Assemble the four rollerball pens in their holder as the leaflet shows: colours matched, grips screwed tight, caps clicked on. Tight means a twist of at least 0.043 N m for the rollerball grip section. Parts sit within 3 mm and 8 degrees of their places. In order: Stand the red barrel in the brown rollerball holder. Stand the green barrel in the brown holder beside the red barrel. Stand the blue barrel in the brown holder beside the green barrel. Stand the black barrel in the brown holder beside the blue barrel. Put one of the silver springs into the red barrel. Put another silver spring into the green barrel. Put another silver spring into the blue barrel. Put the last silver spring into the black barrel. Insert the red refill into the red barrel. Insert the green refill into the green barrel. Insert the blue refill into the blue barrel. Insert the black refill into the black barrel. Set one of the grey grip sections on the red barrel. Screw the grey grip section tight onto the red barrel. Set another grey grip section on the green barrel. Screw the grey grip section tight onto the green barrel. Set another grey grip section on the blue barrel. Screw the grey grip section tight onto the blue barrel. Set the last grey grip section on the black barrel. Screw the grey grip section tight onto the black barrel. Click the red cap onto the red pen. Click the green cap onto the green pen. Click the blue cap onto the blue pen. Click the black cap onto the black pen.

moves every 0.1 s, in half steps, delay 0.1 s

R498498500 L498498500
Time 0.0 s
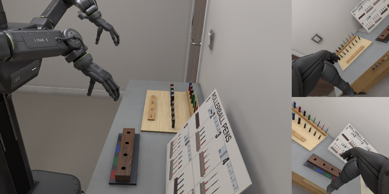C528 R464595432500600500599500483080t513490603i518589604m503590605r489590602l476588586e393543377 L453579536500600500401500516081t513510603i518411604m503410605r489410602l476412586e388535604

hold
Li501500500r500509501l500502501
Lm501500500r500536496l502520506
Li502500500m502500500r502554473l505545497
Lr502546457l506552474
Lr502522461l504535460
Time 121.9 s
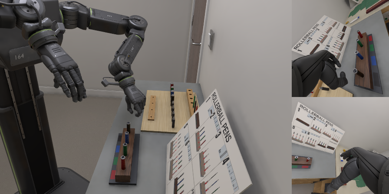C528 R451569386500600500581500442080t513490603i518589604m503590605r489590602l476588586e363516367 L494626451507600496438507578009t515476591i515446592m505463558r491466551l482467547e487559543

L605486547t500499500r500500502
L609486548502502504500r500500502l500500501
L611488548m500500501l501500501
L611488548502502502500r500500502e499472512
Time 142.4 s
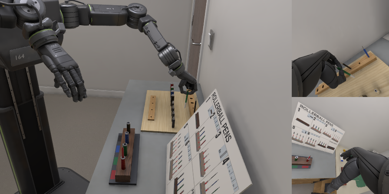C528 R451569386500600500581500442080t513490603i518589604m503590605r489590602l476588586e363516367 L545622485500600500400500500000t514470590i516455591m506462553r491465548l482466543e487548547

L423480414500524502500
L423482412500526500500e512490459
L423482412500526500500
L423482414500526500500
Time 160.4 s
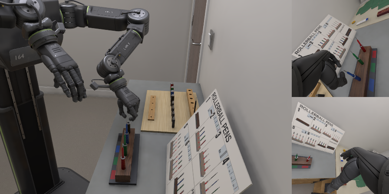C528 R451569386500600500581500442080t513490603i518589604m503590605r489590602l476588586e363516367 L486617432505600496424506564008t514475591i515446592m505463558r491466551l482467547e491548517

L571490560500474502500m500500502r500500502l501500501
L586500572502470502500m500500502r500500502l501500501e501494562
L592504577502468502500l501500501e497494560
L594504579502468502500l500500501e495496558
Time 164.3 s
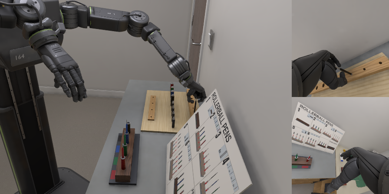C528 R451569386500600500581500442080t513490603i518589604m503590605r489590602l476588586e363516367 L558635490500600500402500481008t514475591i515446592m505463562r491466555l482467550e489556536

hold
hold
hold
Lt500498500i500503500
Lt500495500i500505500
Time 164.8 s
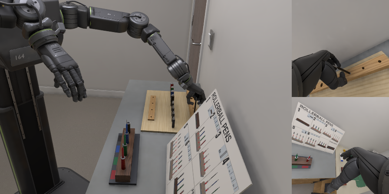C528 R451569386500600500581500442080t513490603i518589604m503590605r489590602l476588586e363516367 L558636490500600500402500481008t514475591i515446592m505463562r491466555l482467550e489557536

hold
Li501505500
Li501505500
Lt500498500i501505500
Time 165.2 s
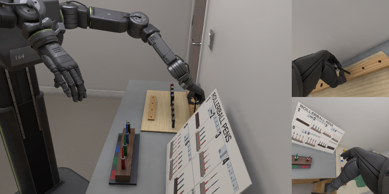C528 R451569386500600500581500442080t513490603i518589604m503590605r489590602l476588586e363516367 L558636490500600500402500481000t514471591i516452592m505463562r491466555l482467550e489557536

Lt500497500i500505500
Lt500500499i500501499
Lt501498497i501503497m500500499r500500499l500500499
Lt501495496i501505495m500500497r500500497l500500498
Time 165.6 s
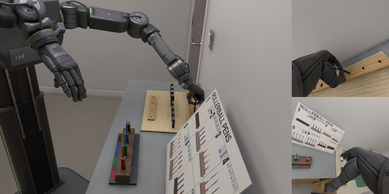C528 R451569386500600500581500442080t513490603i518589604m503590605r489590602l476588586e363516367 L558636490500600500402500481000t514470591i516454592m505463562r491466555l482467550e489557536

Lt501494496i501506496l501500498
Lt501494498m500500497l501500498
Li501506498m500500497r500500498l501499498
Lr500500498
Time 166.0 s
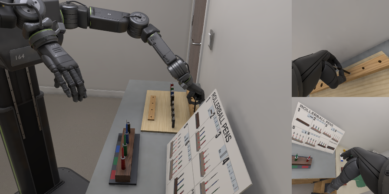C528 R451569386500600500581500442080t513490603i518589604m503590605r489590602l476588586e363516367 L558636490500600500402500481000t515470590i516455591m505463558r491466552l482467547e489557536

Lm500500497r500500498l500500498
hold
L498496500m500500498r500500498l500500498
L498484500m500500498r500499498
L498470500
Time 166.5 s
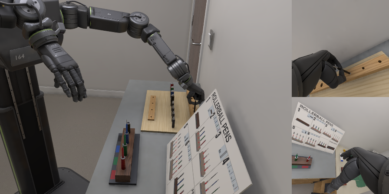C528 R451569386500600500581500442080t513490603i518589604m503590605r489590602l476588586e363516367 L558636490500600500402500481000t515470590i516455592m505463555r492466550l482466545e489556536

L494456498500504500500
L488446495500506500500m500499498r500499498l500499499e501470514
L469444486500514502500
L451448473500520502500t500493497i501507496l500499499
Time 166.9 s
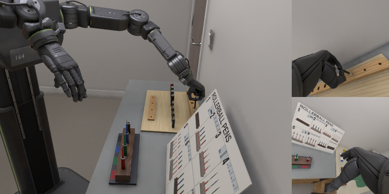C528 R451569386500600500581500442080t513490603i518589604m503590605r489590602l476588586e363516367 L557629489500600500401500484000t515470590i516455592m505463553r492465548l482466544e489552540

L430456462500526500500
L418464454500530500500
L411468451500530500500
L409472449500530502500e497482514
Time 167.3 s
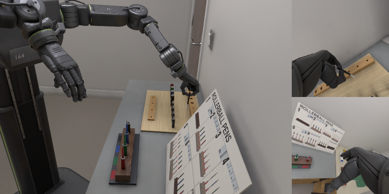C528 R451569386500600500581500442080t513490603i518589604m503590605r489590602l476588586e363516367 L545621483500600500400500499000t514469590i516455592m505462552r492465547l482465543e488548546

L409474447500530502500
L407478447500532502500
L407480449500532502500
L407482449500532502500
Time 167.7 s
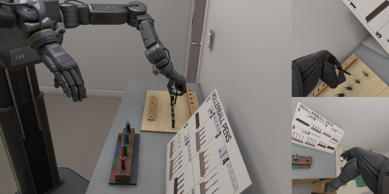C528 R451569386500600500581500442080t513490603i518589604m503590605r489590602l476588586e363516367 L529617473500600500402500518000t514469590i516455592m505462552r492465547l482465543e487546547

L407482449500530502500e505494488
L407482447500530502500e505490480
L407480447500532500500e507490478
L407482447500532500500e508490470
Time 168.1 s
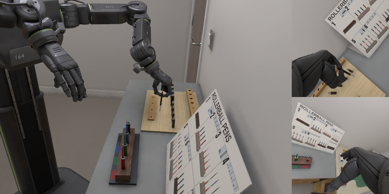C528 R451569386500600500581500442080t513490603i518589604m503590605r489590602l476588586e363516367 L514614464500600501407500536000t514469590i516455592m505462552r492465547l482465543e488545544

L407482447498532500500
L407480449498530502500
L409482451500530502500
L416484454500528502500
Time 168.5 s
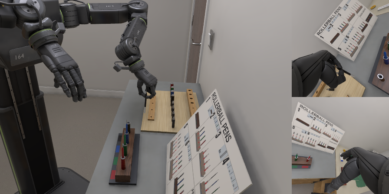C528 R451569386500600500581500442080t513490603i518589604m503590605r489590602l476588586e363516367 L495610454500600500416500555000t514469590i516455592m505462552r492465547l482465543e489544539

L428496460500524502500e508494458
L444508471500520502500
L465516482500514500500
L484518493
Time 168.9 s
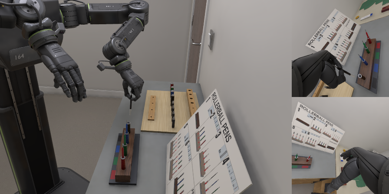C528 R451569386500600500581500442080t513490603i518589604m503590605r489590602l476588586e363516367 L486610448500600501423499564000t514469590i516455592m505462552r492465547l482465543e490544532

L494514498
hold
hold
hold
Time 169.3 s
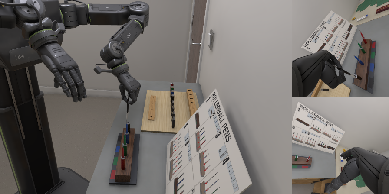C528 R451569386500600500581500442080t513490603i518589604m503590605r489590602l476588586e363516367 L484613448500600500425500566000t514469590i516455592m505462552r492465547l482465543e491545531

hold
hold
L500500502
hold
hold
L498500502
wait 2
L502508498
L504518496498502498500
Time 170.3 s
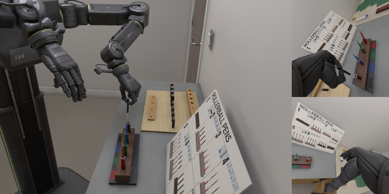C528 R451569386500600500581500442080t513490603i518589604m503590605r489590602l476588586e363516367 L485613448500600500425500566000t514469590i516455592m505462552r492465547l482465543e491545531

L504524498
L500526500498500498500
L496532502498500496500
L494540502496500496500
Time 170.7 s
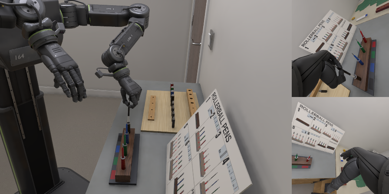C528 R451569386500600500581500442080t513490603i518589604m503590605r489590602l476588586e363516367 L485618447501600500425501566000t514469590i516455592m505462552r492465547l482465543e491548531

L494550504496500494500
L494554504496500494500e500530492
L494546504496500496500t502493497r500499499e497528490
L496534504496500496500
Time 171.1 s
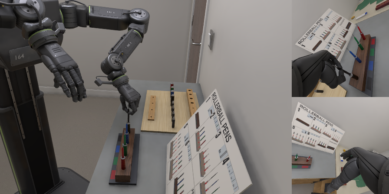C528 R451569386500600500581500442080t513490603i518589604m503590605r489590602l476588586e363516367 L485626447504600497425505566000t514469590i516455592m505462552r492465547l482465543e490554530

hold
L498506502
L498500500500500500500
hold
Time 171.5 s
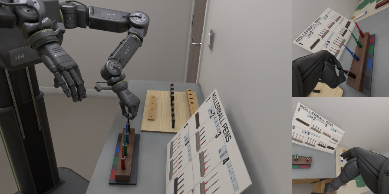C528 R451569386500600500581500442080t513490603i518589604m503590605r489590602l476588586e363516367 L485630448505600496425507566000t514469590i516455592m505462552r492464547l482465543e490556530

hold
hold
Rr500499500
Ri501500500m501500500r500483501l501493503
Ri502500500r501456489l503469505
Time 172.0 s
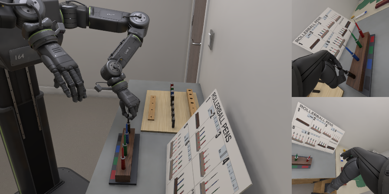C528 R451569386500600500581500442080t513490603i518589604m503590605r489589602l476588586e363516367 L485630447505600496425506566000t514469590i516455592m505462552r492464547l482465543e490556529

Rm502500500r502446464l506449489
Rr502462455l505453465
Rr501486464l503475460
Rl501494475
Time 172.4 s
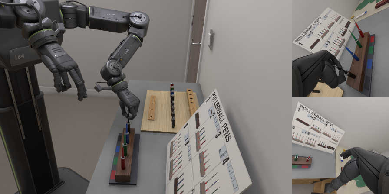C528 R451569386500600500581500442080t513490603i520589604m505590605r491533565l483533568e363516367 L485630447505600496425506566000t514469590i516456592m505462552r492464547l482465543e490556529

Rr500500496l500501491
Rt500502501i500495501m500497500r500500498l501500497 Lt501495498i501505497
Rt500508501i500489501m500492500 L498498502t500498499i500502499
Rt500511501i500486501m500488500 Lt500501500i500499500
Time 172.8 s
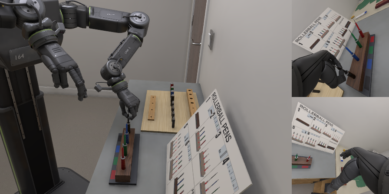C528 R451569386500600500581500442080t513492604i520584605m505587605r491534556l482532551e363516367 L485630447505600496425506566000t514469590i516455592m505462552r492464547l482465543e490556529

Rt500512501i500488500m500488500 L498496502t500501500i500499500
Rt500512500i500489500m500488500 L498492502t500502500i500498500
Rt500512500i500489500m500488500 L498482502t500503500i500498500
Rt500512500i500489500m500488500 L498470500t500506500i499493499m500500502r500501501l500500501
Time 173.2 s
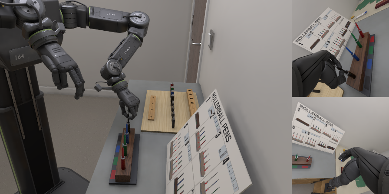C528 R451569386500600500581500442054t513505605i520570605m505573605r491534555l482532550e363516367 L484629448505600496425506566001t514471590i516453592m505462552r492464547l482465543e490555530

Rt500512500i500490500m500488500 L500454500t500508501i499490500m500501505l500501503
Rt500510500i500495500m500495500 L502442502t500505500r500500504l500501502
Rt500503500i500497500m500495500 L508442508t500502500i499496500m500500505r500501504l501502504e501462518
Rt500503500m500497500 L521452511m500500505r500501506l500500503
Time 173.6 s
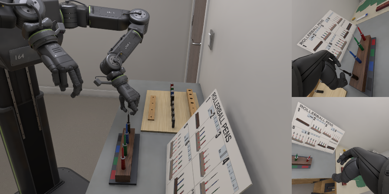C528 R451569386500600500581500442030t513518605i520560606m505562605r491534555l482532550e363516367 L485621448505600496425506566012t514478591i515444592m505463557r492465549l481466545e490550532

Rt500504499i500496499m500496499 L541478520502502502500
Rt500502500i500499500m500499500 L561502527m500501503r500500504l500500502
L580520538502502504500r500500502
L592528543502502502500m500500501l501501502
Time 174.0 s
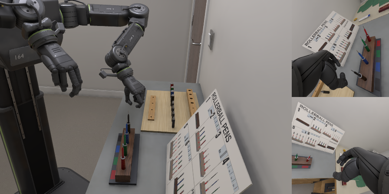C528 R451569386500600500581500442025t513520604i520558605m505559605r491534555l482532550e363516367 L493618451504600497426505567011t514478590i514444592m505463561r492466555l482466549e489548539

L601534547502504502500e492498534
L603536547502504502500
L603534547
L600532545502502502500
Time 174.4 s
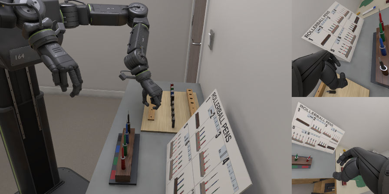C528 R451569386500600500581500442026t513520605i520558606m505559605r491534555l482532550e363516367 L511624459502600498427502569011t514478590i514444592m505463562r492466555l482467550e488548544

L592532543502502502500
L582530538
L562534529502502500500
L543536520502502500500
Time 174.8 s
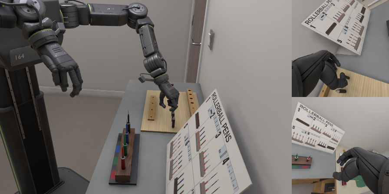C528 R451569386500600500581500442026t513520605i520558606m505559605r491534555l482532550e363516367 L527630466500600499428500570012t514478590i514444592m505463562r492466555l482467550e488549544

L523532511
L508524506
L500512502
L496506500
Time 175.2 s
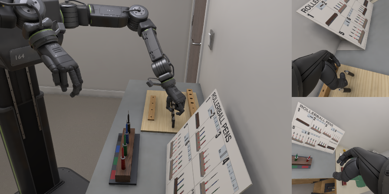C528 R451569386500600500581500442026t513520605i520558606m505559605r491534555l482532550e363516367 L532636468500600500429500570012t514478590i514444592m505463562r492466555l482467550e489551542

hold
L496500500
hold
L498498500
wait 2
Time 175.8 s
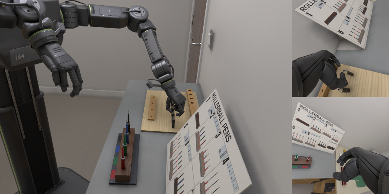C528 R451569386500600500581500442026t513520605i520558606m505559605r491534555l482532550e363516367 L531636468500600500429500570012t514478590i514444592m505463562r492466555l482467550e489551542

hold
hold
R494498502
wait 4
L498510500
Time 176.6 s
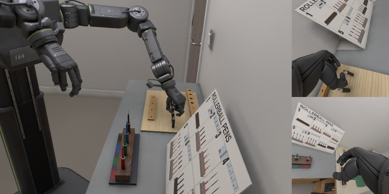C528 R451568386500600500581500442026t513520605i520558606m505559605r491534555l482532550e363516367 L531636468500600500429500570012t514478590i514444592m505463562r492466555l482467550e489551542

L500522502
L500536502
L500540502
L498536500
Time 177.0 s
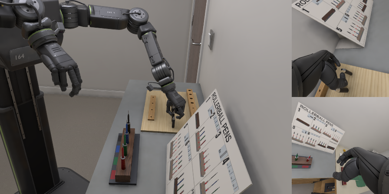C528 R451568386500600500581500442026t513520605i520558606m505559605r491534555l482532550e363516367 L532642468500600500429500570012t514478590i514444592m505463562r492466555l482467550e489554540

L498526500
L498514500
hold
hold
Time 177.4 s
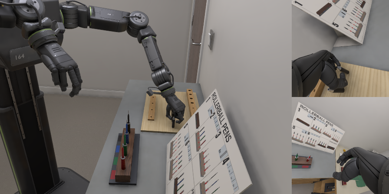C528 R451568386500600500581500442026t513520605i520558606m505559605r491534555l482532550e363516367 L532645468500600500429500570012t514478590i514444592m505463562r492466555l482467550e489557539

Lt500497500i500503500
Lt501495500i501505500
hold
Li501505500
Li500505500
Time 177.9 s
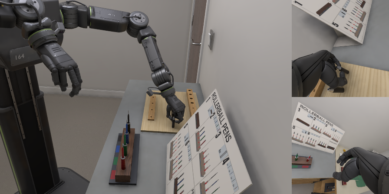C528 R451568386500600500581500442026t513520605i520558606m505559605r491534555l482532550e363516367 L532645468500600500429500570005t515474590i515448592m505463562r492466555l482467550e489557539

Lt500499500i500505500
Lt500498500i501505500
Lt500500499i501502499
Lt500497498i501503497m500500498r500500498l500500498
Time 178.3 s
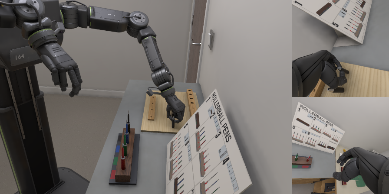C528 R451568386500600500581500442026t513520605i520558606m505559605r491534555l482532550e363516367 L532645468500600500429500570003t515473591i516452593m505463562r492466555l482467550e489557539

Li500504496m500500497
Lt500494498i500505498r500500497l501500498
R498498500 Lm500500497l501500498
Lt501495498m500500497r500500498
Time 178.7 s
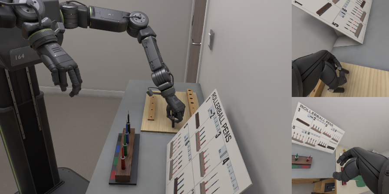C528 R451568386500600500581500442026t513520605i520558606m505559605r491534555l482532550e363516367 L532645468500600500429500570002t515473590i515452591m505463559r492466553l483467548e489557539

Lr500500498l500500498
Li501506497m500500497r500500498l500500498
hold
L496496500m500500498r500500498l500500498
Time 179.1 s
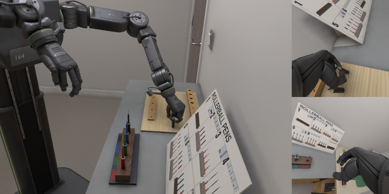C528 R451568386500600500581500442026t513520605i520558606m505559605r491534555l482532550e363516367 L532645468500600500429500570002t515472590i515452592m506463556r492466551l482467546e489557539

L496486500m500500498r500500498
L496470500
L494452496498498500500
L485442487500494500500m500499499r499499499l500499499
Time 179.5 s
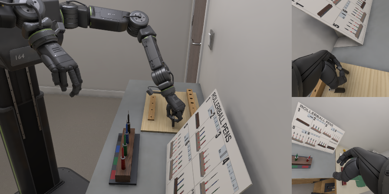C528 R451568386500600500581500442026t513520605i520558606m505559605r491534555l482532550e363516367 L532642468500600500429500570002t515472590i515453592m506463554r492466549l482467544e488555540

L470442462500488500500
L455446438500484500500
L442450417500482500500
L435452409500480500500r500499499l500499500e511494441
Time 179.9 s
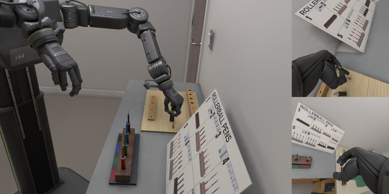C528 R451568386500600500581500442026t513520605i520558606m505559605r491534555l482532550e363516367 L526633460500600500424500565002t515472590i515453592m506462553r491466548l482466543e489552538

L433452405500478500500e512488425
L433452405500478500500
L431454407500478500500
L431452407500480500500
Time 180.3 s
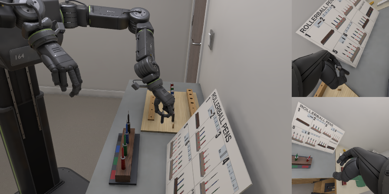C528 R451568386500600500581500442026t513520605i520558606m505559605r491534555l482532550e363516367 L513624442500600500415500553002t515472590i515453592m506462553r491465547l482465543e491551525

L431454407500480500500
L433454405500478500500e491484396
L431454405500478500500e482472385
Re502498500 L431454407500478500500e472450379
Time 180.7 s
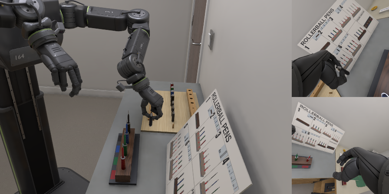C528 R451568386500600500581500442026t513520605i520558606m505559605r491534555l482532550e363516367 L503617427500600500409500542002t515472590i515453592m506462553r491465547l482465543e489548507

L431452407500480500500e459434376
L433454409500480500500e448434377
L437454415500480500500e442446389
L444460425500482500500e441460403
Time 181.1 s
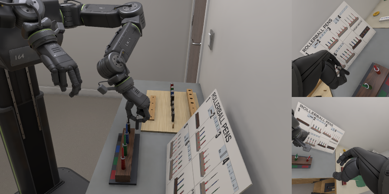C528 R451568386500600500581500442026t513520605i520558606m505559605r491534555l482532550e363516367 L491609411499600500405499530002t515472590i515453592m506462553r491465547l482465543e481537486

L455476438500484498500e446476423
L463494452500488498500e451488434
L476506471e466498456
L489512487498496500500
